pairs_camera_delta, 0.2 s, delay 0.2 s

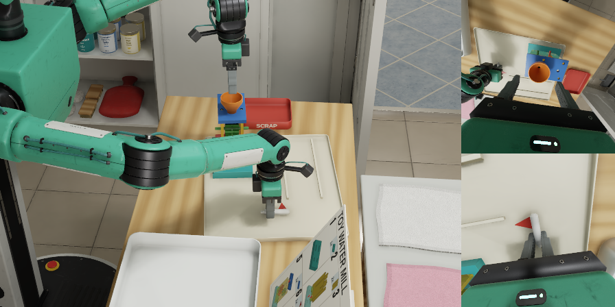R 101 147 1976, 2 79 61, 2 61 -79, 14. L 4 -189 1974, 2 79 61, -2 -61 79, 76. Base. Camera 2187, -1 -79 -61

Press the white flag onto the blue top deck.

R: position x=+0 y=-29 z=-21 rotation rx=+1.4 ry=-0.9 rz=-2.2 grip=-13 | L: position x=+9 y=-8 z=-7 rotation rx=-2.6 ry=-13.7 rz=-6.8 grip=-32 | base forward=+0 left=+0 turn_left=+0.0
